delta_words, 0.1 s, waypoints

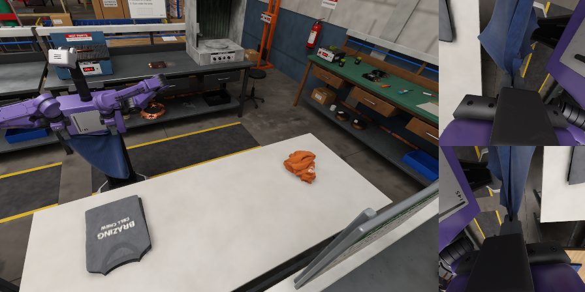R -731 735 824, -6 99 13, 43 14 -89, 5. L -536 766 918, -6 99 12, -43 -14 89, 8. Base. Camera 1909, 5 67 74, 100 -7 0

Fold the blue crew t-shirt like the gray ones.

R right 8 down 45 away 1 tipaway 7 tipleft 3 close 5 L right 8 down 45 tipaway 7 tipleft 3 close 1 B500500499
